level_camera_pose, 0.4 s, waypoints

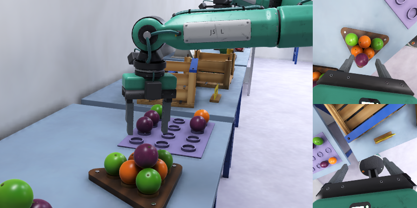R 258 149 1486, 0 100 0, 49 0 87, 110. L -8 270 775, 0 100 0, 97 0 25, 68. Camera 415, 1 27 96, 100 -4 0
R565537621500600500549500587110 L498568444500600500597500525068

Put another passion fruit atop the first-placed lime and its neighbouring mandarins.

R564537621500600500549500587110 L497571481500600500597500525068
